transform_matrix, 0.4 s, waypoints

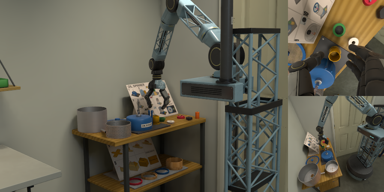R 708 -209 128, 1 -1 -100, -89 -45 -1, 73, tips 0 -49 176, 30 46 178, 0 47 178, -30 46 178. Camera -914 1640 569, 68 -72 -15, -73 -68 -2
matrix: 0.452 -0.892 0.011 0.708 -0.892 -0.452 -0.010 -0.209 0.014 -0.006 -1.000 0.128; gripper: 0.073; thumb: 0.000 -0.049 0.176; index: 0.030 0.046 0.178; middle: 0.000 0.047 0.178; ring: -0.030 0.046 0.178

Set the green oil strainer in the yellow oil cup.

matrix: 0.711 -0.703 0.008 0.732 -0.703 -0.711 -0.004 -0.275 0.008 -0.002 -1.000 0.089; thumb: 0.000 -0.049 0.175; ring: -0.030 0.047 0.178
